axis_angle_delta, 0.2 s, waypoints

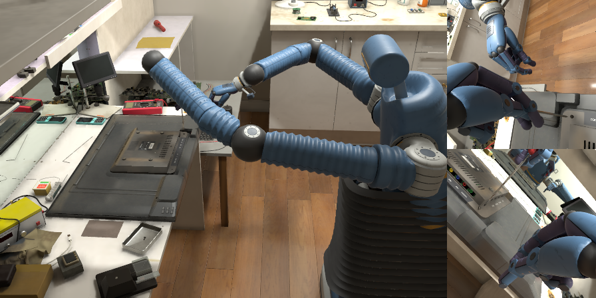R 772 -269 86, 34 5 -94, 93 13 35, 2, tips 16 29 144, 15 57 142, 6 35 83, -9 31 70. L 904 -140 182, 15 -12 -98, 69 72 2, 0, tips 17 -53 142, 24 -37 140, 5 -46 143, -9 -36 58. Camera 533 1428 952, 10 -85 -52, -99 -10 -3

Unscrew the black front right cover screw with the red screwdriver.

right position: 0.0 0.0 0.0; rotation: 0.50 -0.61 0.61 0.1; gripper: 0.2; thumb: -0.1 -0.3 0.0; index: 0.0 0.0 0.0; middle: 0.0 0.0 0.0; ring: 0.0 0.0 -0.1
left position: 0.5 -0.6 0.0; rotation: 0.05 -0.02 -1.00 15.9; thumb: 0.3 -2.2 -0.8; index: -0.6 1.0 -0.5; middle: 0.0 2.1 -1.2; ring: 0.0 0.0 0.1
